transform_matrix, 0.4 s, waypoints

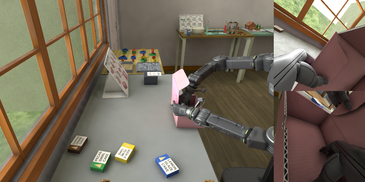R 575 -136 12, 2 1 -100, 70 72 2, 81, tips 13 -9 103, 17 89 104, 2 95 104, -11 91 103, -24 88 86. L 653 -14 138, 6 -98 -20, -100 -5 -1, 10, tips 14 -24 106, 19 -52 108, 3 -41 99, -9 -40 96, -17 -40 85. Base. Camera 826 893 706, 5 -88 -48, -100 -4 -2
right matrix: -0.717 0.697 0.016 0.575 0.697 0.717 0.011 -0.136 -0.004 0.019 -1.000 0.012; gripper: 0.081; thumb: 0.013 -0.009 0.103; index: 0.017 0.089 0.104; middle: 0.002 0.095 0.104; ring: -0.011 0.091 0.103; little: -0.024 0.088 0.086
left matrix: 0.000 -0.998 0.055 0.653 -0.205 -0.054 -0.977 -0.014 0.979 -0.011 -0.205 0.138; gripper: 0.010; thumb: 0.014 -0.024 0.106; index: 0.019 -0.052 0.108; middle: 0.003 -0.041 0.099; ring: -0.009 -0.040 0.096; little: -0.017 -0.040 0.085
base: 0.000 0.000 0.000

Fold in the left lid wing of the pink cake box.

right matrix: -0.718 0.696 0.015 0.575 0.696 0.718 0.014 -0.138 -0.001 0.021 -1.000 0.000; gripper: 0.074; thumb: 0.010 -0.005 0.103; middle: 0.002 0.091 0.106; little: -0.023 0.088 0.085
left matrix: 0.011 -0.998 0.060 0.657 -0.207 -0.061 -0.976 -0.014 0.978 -0.001 -0.208 0.137; gripper: 0.000; thumb: 0.016 -0.045 0.100; middle: 0.005 -0.030 0.091; ring: -0.008 -0.030 0.088; little: -0.016 -0.031 0.080
